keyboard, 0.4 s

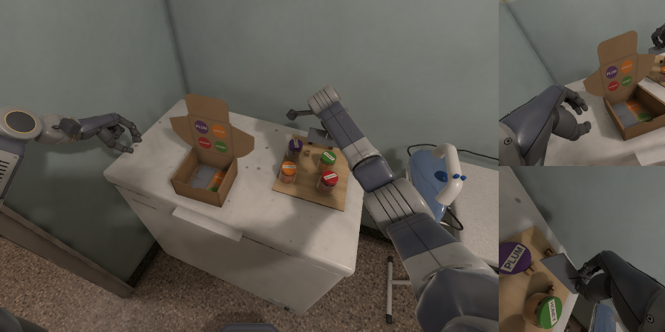R 289 540 600, 39 92 -10, 26 0 96, 0, tips 15 40 124, 24 53 126, 6 53 125, -10 42 56, -22 41 51. L -326 451 464, 39 92 9, -26 21 -94, 20, tips 15 -29 124, 24 -64 125, 6 -65 125, -10 -40 66, -22 -39 60. Base. Head 0 49. Camera 658, 0 76 65, 100 0 0

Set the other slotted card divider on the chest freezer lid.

R> a39 r31 s37 i1 q1 j13 L> d32 f1 s11 k3 q2 l9 x1
